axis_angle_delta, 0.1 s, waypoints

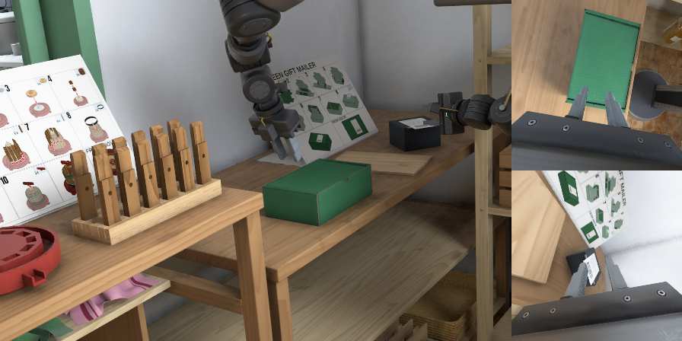R 462 -468 865, 90 -41 -17, 12 -15 98, 34. L 557 58 884, -1 -43 -90, -100 1 0, 32. Base. Camera -420 1337 1331, 62 -73 -28, -78 -62 -10

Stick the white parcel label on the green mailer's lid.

right position: -0.2 -4.5 -0.2; rotation: -0.32 0.19 -0.93 12.5
left position: 0.0 -0.1 -0.1; rotation: -0.81 -0.08 0.58 0.7
base: 0.0 0.0 0.0
